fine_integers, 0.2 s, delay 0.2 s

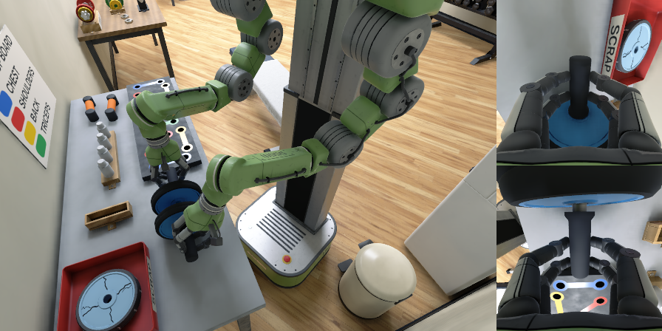R 427 -165 80, 3 6 -100, 91 -41 0, 24, tips 19 -19 145, 18 22 145, -18 21 145, -18 -19 145. L 518 45 81, 46 -20 -87, 79 -35 50, 23, tips 19 20 145, 18 -19 145, -18 -19 145, -18 20 145. Base. Camera 611 383 731, -45 -48 -75, -71 70 -3
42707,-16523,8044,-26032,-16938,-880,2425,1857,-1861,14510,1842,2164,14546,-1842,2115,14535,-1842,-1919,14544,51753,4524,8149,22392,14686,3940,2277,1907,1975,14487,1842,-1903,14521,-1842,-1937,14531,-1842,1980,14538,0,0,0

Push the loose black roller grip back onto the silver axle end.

44524,-12612,8055,-26014,-16929,-922,977,1848,2238,11680,1842,-3407,10080,-1842,-3448,9989,-1842,3501,10009,51671,4407,8186,22386,14693,3922,776,1894,-1931,11987,1742,3493,9923,-1942,3459,9938,-1942,-3521,9941,-2,-5,-1
